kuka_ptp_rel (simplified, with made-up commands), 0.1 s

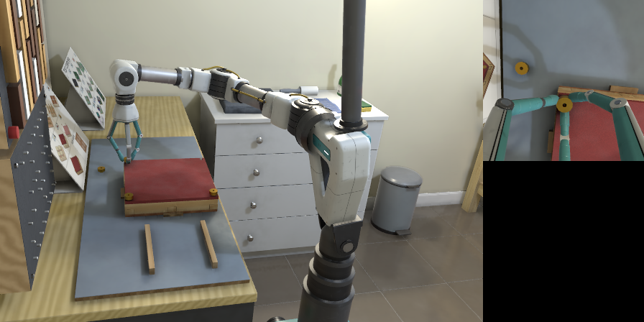R joints 101 64 -83 74 -91 99 35, 606 -438 79, 0 0 -100, -91 41 0, 19, tips 0 -15 199, 16 6 199, -12 9 199. Torso joints 237. Base. Camera 617 1049 784, -24 -87 -43, -97 24 7

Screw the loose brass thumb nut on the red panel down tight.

PTP_REL {A1 -0.04, A2 0.03, A3 0.09, A4 0.21, A5 -0.09, A6 0.19, A7 3.31}
GRIP(3.4)
